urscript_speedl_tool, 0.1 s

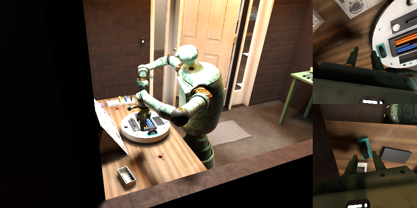R -99 934 1893, -1 100 0, 61 0 -79, 42. L -58 844 1217, 1 100 0, 27 0 96, 38. Base. Camera 1022, 1 49 87, 100 -3 0

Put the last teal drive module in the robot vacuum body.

speedl(in_tool([-0.010, 0.003, 0.082, 0.00, 0.00, 0.00]), a=5) # right
rq_move(157) # right
speedl(in_tool([0.000, 0.000, 0.000, 0.00, 0.00, 0.00]), a=5) # left
rq_move(167) # left
set_base([0.000, 0.000, 0.00])
